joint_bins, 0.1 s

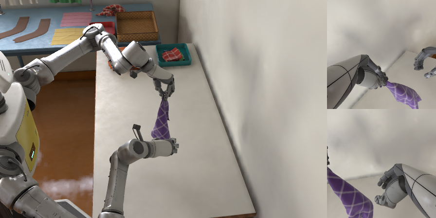R joints 56 49 -58 123 27 -59 121, 660 -21 236, 18 74 -64, 97 -23 0, 28, tips 15 29 134, 25 73 136, 6 73 136, -11 73 131. L joints 87 59 -62 115 68 -78 62, 675 121 364, 7 -1 -100, -96 26 -7, 0, tips 18 -48 135, 28 -56 136, 6 -56 136, -11 -51 131. Torso joints 673. Base. Camera 498 -952 1288, 12 73 -68, 99 -14 2

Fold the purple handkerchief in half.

128 130 128 125 134 137 121 69 128 128 128 128 128 128 128 128 128 128 128 128 126 130 130 128 133 133 117 0 128 128 128 128 128 128 128 128 128 128 128 128 128 128 128 128
